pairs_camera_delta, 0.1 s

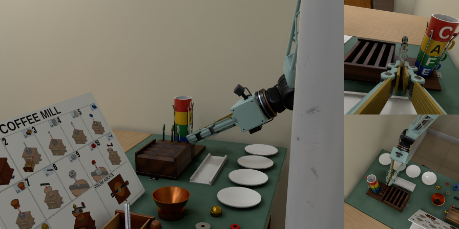R 74 73 1214, -80 41 43, 36 -24 90, 6. Base. Camera 454, -1 -97 -25

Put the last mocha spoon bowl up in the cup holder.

position x=+0 y=+0 z=+0 rotation rx=-0.5 ry=+0.0 rz=+0.0 grip=+17 | base forward=+0 left=+0 turn_left=+0.0
